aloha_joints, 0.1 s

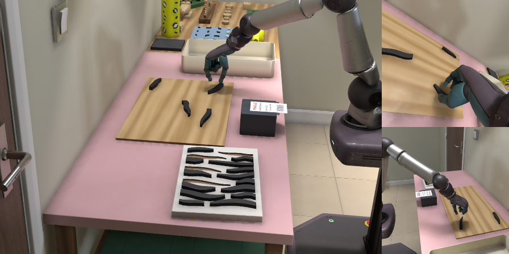R joints -24 24 -53 101 46 33 -38, 561 -143 66, 0 1 -100, 97 -26 -1, 13, tips 15 27 125, 15 67 126, 6 44 74, -10 41 66, -22 39 59. Torso joints 468. Base. Camera 428 1778 774, 10 -90 -42, -99 -12 2
[-0.413, 0.425, -0.928, 1.771, 0.795, 0.568, -0.662, 0.13, 0.015, 0.027, 0.125, 0.015, 0.067, 0.126, 0.006, 0.044, 0.074, -0.010, 0.041, 0.066, -0.022, 0.039, 0.059, 0.468, 0.000, 0.000, 0.000]

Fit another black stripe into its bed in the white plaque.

[-0.300, 0.455, -0.877, 1.779, 0.890, 0.542, -0.770, 0.13, 0.015, 0.028, 0.125, 0.015, 0.067, 0.125, 0.006, 0.044, 0.074, -0.010, 0.041, 0.066, -0.021, 0.039, 0.060, 0.468, 0.000, 0.000, 0.000]
